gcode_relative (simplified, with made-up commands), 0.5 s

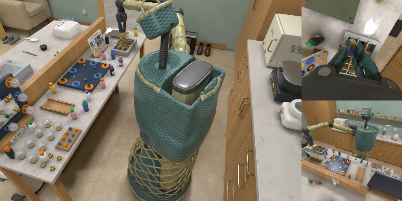R 848 -497 138, 0 1 -100, -93 -38 -1, 17. Base. Camera -458 755 1015, 43 -57 -70, -78 -63 2

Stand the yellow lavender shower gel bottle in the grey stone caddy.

G91 G1 X0.0 Y0.0 Z-34.3 A0.0 B0.0 C0.0 S12.0
